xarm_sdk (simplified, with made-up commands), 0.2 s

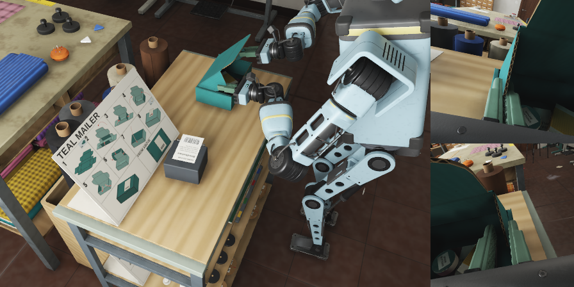R 497 -104 954, 95 1 -31, 1 -100 0, 18. L 511 103 930, 99 -3 -14, -3 -100 -1, 2. Base. Camera 100 1165 1895, 25 -61 -75, -93 -38 0
right.set_servo_cartesian([497.0, -104.4, 953.9, -179.6, -72.2, -0.1])
right.set_gripper_position(142)
left.set_servo_cartesian([511.5, 103.2, 930.2, -176.1, -81.7, -5.5])
left.set_gripper_position(18)
base.move(0.0, 0.0, 0.0)

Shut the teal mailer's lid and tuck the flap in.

right.set_servo_cartesian([467.5, -104.4, 963.0, -179.9, -72.2, 0.2])
left.set_servo_cartesian([511.5, 103.2, 930.0, -175.6, -81.9, -6.0])
left.set_gripper_position(1)
base.move(-0.1, 0.1, 0.0)
